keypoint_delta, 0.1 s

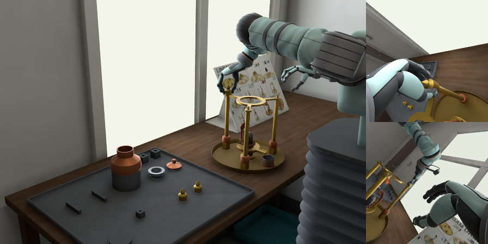R 424 457 1605, -67 71 -21, -72 -70 -7, 44, tips 12 11 105, 20 68 106, 6 67 105. L 172 453 1505, 0 100 0, 99 0 10, 18, tips 13 -25 104, 20 -55 105, 5 -56 105. Base. Camera 698, 0 36 93, 100 0 0

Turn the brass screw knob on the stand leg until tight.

R500500500t500500500i500500500 L500499500485501498515501501t502480493i499510497m500511496 B500500500
